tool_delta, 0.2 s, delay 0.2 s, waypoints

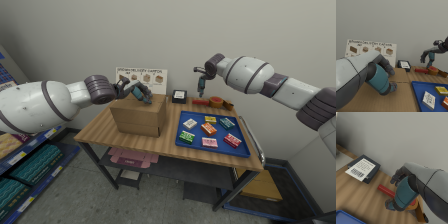R 240 393 744, -5 100 -4, 15 5 99, 59, tips 21 18 153, 30 98 155, 6 98 154. L -105 317 530, 62 75 22, 11 19 -97, 27, tips 21 -35 153, 30 -82 155, 6 -83 155. Base. Camera 535, 0 61 79, 100 0 0

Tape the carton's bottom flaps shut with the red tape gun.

R462529529498491501499t500500500i500500501m500500500 L495500504500500499503t495502500i500500500m500498501 B500500500
